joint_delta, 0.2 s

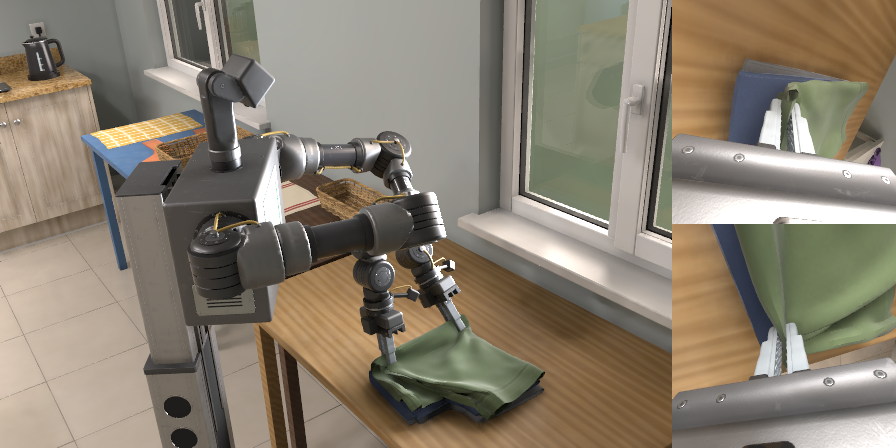R joints 92 -17 -122 106 -70 -7 -2, 358 5 826, 11 -16 -98, 56 -80 20, 8. L joints 78 35 -114 111 -27 -36 4, 530 117 828, 46 -39 -80, 46 -67 59, 9. Torso joints 749. Base. Camera 354 -1389 1836, -6 90 -43, 100 3 -8

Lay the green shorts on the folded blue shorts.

R496494500493500501500498 L490510500505523490482496 B500500500
